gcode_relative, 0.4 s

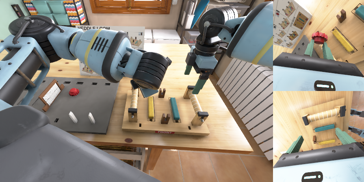R 561 -25 175, -2 1 -100, -94 -35 1, 110. L 483 161 152, 56 32 -76, -46 -65 -61, 29. Base. Head 24 45. Camera 144 33 473, 65 29 -71, 40 -91 0

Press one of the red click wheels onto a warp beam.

T1 G91 G1 X-1.0 Y-0.1 Z-46.5 A-0.5 B-0.2 C0.0 S63.3
T2 G91 G1 X-4.7 Y-85.3 Z-1.1 A-17.9 B-7.9 C14.1 S0.0
